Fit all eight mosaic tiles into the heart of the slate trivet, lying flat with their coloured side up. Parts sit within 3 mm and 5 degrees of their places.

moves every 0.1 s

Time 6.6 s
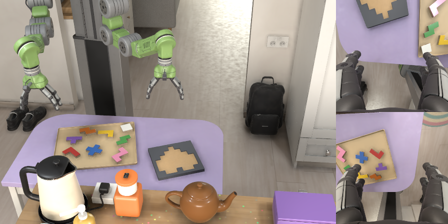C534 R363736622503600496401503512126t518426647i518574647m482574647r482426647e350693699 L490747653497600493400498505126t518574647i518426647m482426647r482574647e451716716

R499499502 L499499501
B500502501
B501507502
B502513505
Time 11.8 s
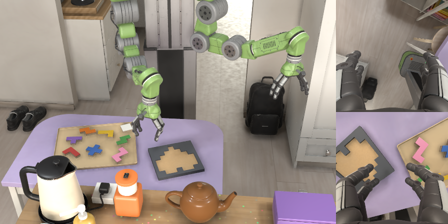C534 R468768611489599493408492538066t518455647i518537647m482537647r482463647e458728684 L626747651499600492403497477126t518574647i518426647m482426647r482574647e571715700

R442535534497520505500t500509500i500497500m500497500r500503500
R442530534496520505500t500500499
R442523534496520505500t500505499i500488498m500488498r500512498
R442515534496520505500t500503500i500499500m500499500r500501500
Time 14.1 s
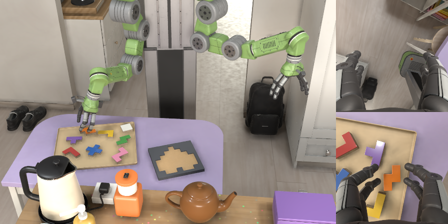C534 R396785653463592489470500595054t518465646i518535647m482535647r482465647e449748728 L626747651499600492403498477126t518574647i518426647m482426647r482574647e571715700

hold
hold
hold
R500501500
R500503500
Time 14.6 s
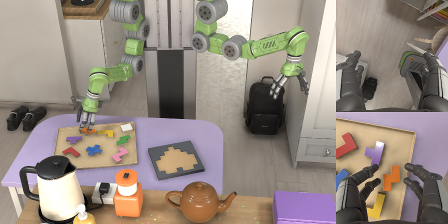C534 R396785653463592489470500595054t518465646i518535647m482535647r482465647e449748728 L626747651499600492403498477126t518574647i518426647m482426647r482574647e571715700

R500507500
R499511500499500499500
R499512500
R500512500t500502500i500497500m500497500r500503500
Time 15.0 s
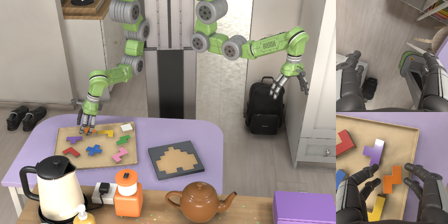C534 R395789653464592488470501595054t518465646i518535647m482535647r482465647e449749728 L626747651499600492403498477126t518574647i518426647m482426647r482574647e571715700

R500509501t500505500i500495500m500495500r500505500
R499505501i500495500m500495500r500505500
Rt500505500i500496500m500496500r500504500
Rt500502500i500496499m500495499r500504499 L499499501
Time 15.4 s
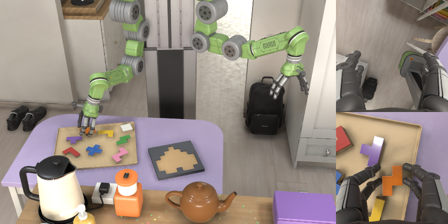C534 R396792653464592488470500595045t518469646i518530647m482532647r482469647e450750729 L626747651499600492403498477126t518574647i518426647m482426647r482574647e571715700

hold
R500501500500500500500t500501500i500496499m500494499r500505499
Rm500494499
hold
R499500501i500503501m500497500r500501500
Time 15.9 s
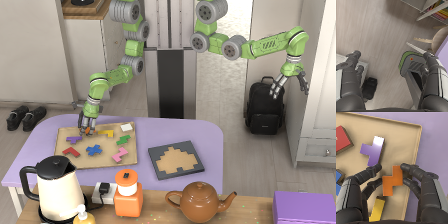C534 R396792653463592489470500595038t518472646i518525646m482531647r482471647e449750729 L626747651499600492403498477126t518574647i518426647m482426647r482574647e571715700

R499498500m500496500
R498494498
R498487493m500496500
R499481489500498500500m500496500r500503500
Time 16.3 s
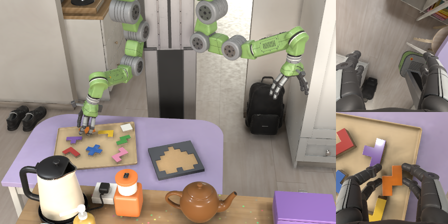C534 R395789651463592488470500595041t518472646i518528647m482530647r482470647e449750727 L626747651499600492403498477126t518574647i518426647m482426647r482574647e571715700

R508481484500494500500m500495499
R520485479500489500500
R538491474500483500500m500495499r500504499
R552496473499478500500r500505499
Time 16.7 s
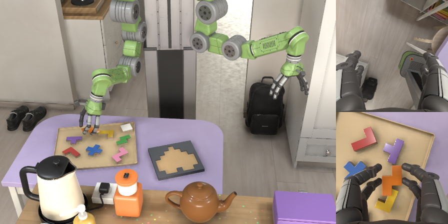C534 R404783642465592483456500590041t518472646i518528647m482529647r482469647e447748723 L626747651499600492403498477126t518574647i518426647m482426647r482574647e571715700

R562498480499474500500m500495499
R567499487500472499500r500506499
R567500488500472499500
R565500486500472499500r500507498
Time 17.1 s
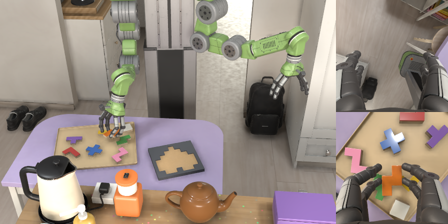C534 R431783634474592471425499566041t518472646i518528647m482529647r482469647e447748725 L626747651499600492403498477126t518574647i518426647m482426647r482574647e571715700

R563500483500472499500
R562500480499471499500m500494498
R562500477500471498500r500507498
R563499475500471498500
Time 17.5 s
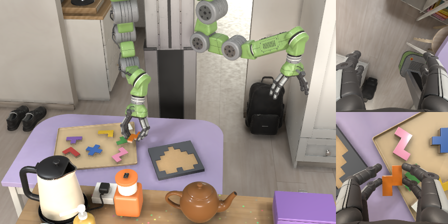C534 R459783625487592464405499530041t518472646i518528647m482530647r482470647e448748719 L626747651499600492403498477126t518574647i518426647m482426647r482574647e571715700

R563499474499472499500
R561500474499472499500m500493499r500507499
R555501476500475499500
R547504480500478499500m500492499
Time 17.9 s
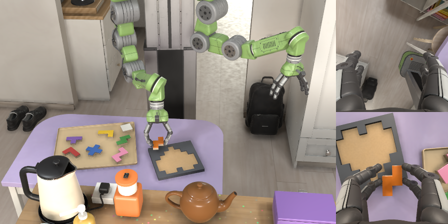C534 R485783614502592462400499492041t518472646i518528647m482530647r482470646e454747706 L626747651499600492403498477126t518574647i518426647m482426647r482574647e571715700

R533507486499484498500r500508499
R519510492499490498500
R508508497m500492498
R502505500
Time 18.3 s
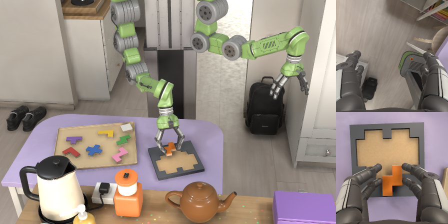C534 R495787609509592462403500476041t518472646i518529647m482530647r482470647e457747701 L626747651499600492403498477126t518574647i518426647m482426647r482574647e571715700

Rm500491498r500509498
hold
R499499500
Rm500491498
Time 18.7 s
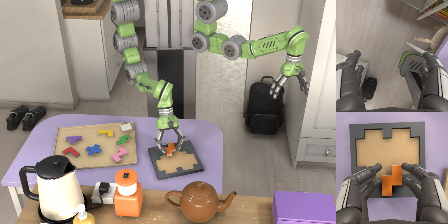C534 R495788609510592462403500476041t518472646i518529647m482530647r482470647e457747701 L626747651499600492403498477126t518574647i518426647m482426647r482574647e571715700

hold
Rr500510498
Rm500490498
hold
R499499501
hold
Rr500511497
hold
R498499501m500489498
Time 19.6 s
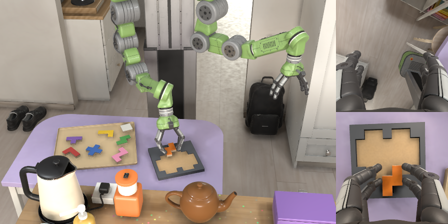C534 R495787609510592462403500476041t518472646i518529647m482530647r482471647e457747701 L626747651499600492403498477126t518574647i518426647m482426647r482574647e571715700

R498500501500499500500
R498501501
R498502501
R498502501m500488498r500511498
